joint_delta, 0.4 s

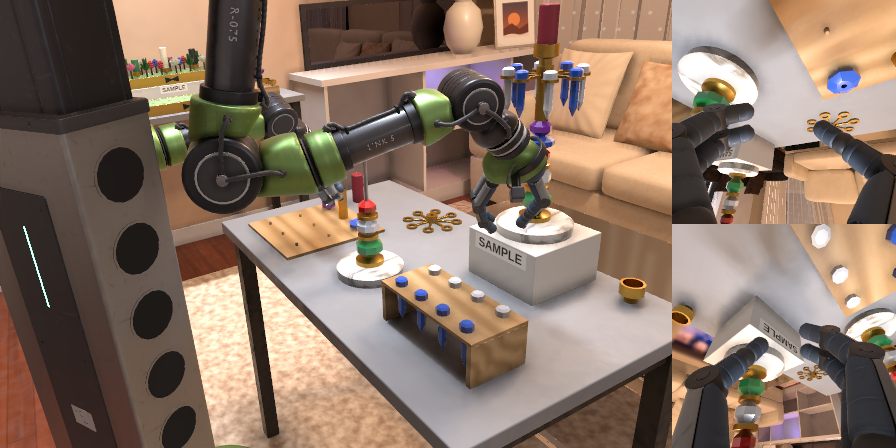R joints 49 -20 126 5 -62 -158, 338 -438 179, 31 14 -94, -42 91 0, 31, tips 0 -24 146, 12 24 147, -12 24 147. L joints -31 -5 101 -22 -54 -109, 482 -29 118, 17 -44 -88, 92 39 -2, 54, tips 0 36 133, 12 -35 135, -12 -35 135. Torso joints 678. Base. Camera -498 -659 538, 77 51 -39, 52 -85 -7

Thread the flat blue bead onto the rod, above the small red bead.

R501500500501500499501t500500500i500500500m500500500 L527652247398514650499t500500500i500500500m500500500 B500500500
